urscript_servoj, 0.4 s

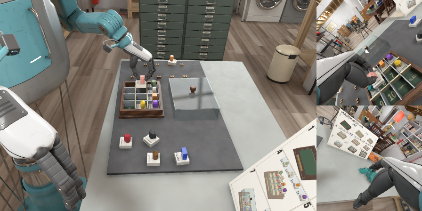R joints 49 33 -36 118 33 -103 45, 484 -190 294, 0 0 -100, 100 0 0, 96, tips 15 -12 123, 21 106 124, 4 106 125. L joints -33 26 9 141 1 -77 47, 272 356 108, 1 -1 -100, -85 -52 0, 13, tips 15 -34 124, 21 -63 125, 4 -62 125. Torso joints 455. Base. Camera 721 -288 584, -40 68 -62, 85 52 2
servoj([0.8543, 0.5776, -0.6297, 2.0631, 0.5825, -1.8044, 0.7932]) # right
rq_move(0) # right
set_thumb([0.015, -0.012, 0.123]) # right
set_index([0.021, 0.106, 0.124]) # right
set_middle([0.004, 0.106, 0.125]) # right
servoj([-0.5734, 0.4569, 0.1508, 2.4557, 0.0178, -1.3510, 0.8121]) # left
rq_move(221) # left
set_thumb([0.015, -0.034, 0.124]) # left
set_index([0.021, -0.063, 0.125]) # left
set_middle([0.004, -0.062, 0.125]) # left
set_torso([0.455])
set_base([0.000, 0.000, 0.0000])

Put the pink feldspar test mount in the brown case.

servoj([-0.5644, 0.4514, 0.1421, 2.4438, 0.0106, -1.3567, 0.8148]) # left
rq_move(255) # left
set_thumb([0.016, -0.042, 0.121]) # left
set_index([0.021, -0.058, 0.123]) # left
set_middle([0.004, -0.059, 0.124]) # left
